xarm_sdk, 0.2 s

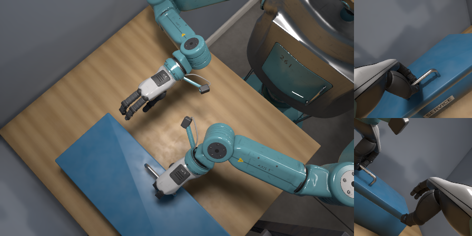R 571 -240 1007, 66 -10 -74, 73 -13 67, 57, tips 14 11 124, 22 83 126, 4 83 125. L 656 -57 973, 19 -11 -97, -98 2 -20, 0, tips 16 -41 123, 21 -52 124, 4 -50 123. Base. Camera 682 9 1773, -22 -20 -96, -69 72 1
right.set_servo_cartesian([570.6, -240.1, 1006.6, 138.0, -0.5, 80.7])
right.set_gripper_position(508)
right.move_thumb(14.5, 10.9, 124.3)
right.move_index(21.5, 83.5, 125.8)
right.move_middle(3.7, 83.1, 125.5)
left.set_servo_cartesian([656.0, -56.6, 972.8, -168.5, -6.2, -92.2])
left.set_gripper_position(0)
left.move_thumb(16.2, -41.4, 122.5)
left.move_index(21.4, -52.2, 124.3)
left.move_middle(3.9, -50.4, 123.4)
base.move(0.0, 0.0, 0.0)

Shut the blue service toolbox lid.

right.set_servo_cartesian([570.2, -240.1, 1006.8, 138.0, -0.5, 80.7])
right.set_gripper_position(507)
right.move_thumb(14.6, 10.6, 124.3)
right.move_index(21.5, 83.6, 125.8)
right.move_middle(3.7, 83.3, 125.5)
left.set_servo_cartesian([655.2, -57.3, 973.7, -168.5, -6.2, -92.3])
left.move_thumb(17.4, -54.0, 117.7)
left.move_index(19.4, -38.2, 117.3)
left.move_middle(3.8, -49.7, 123.1)
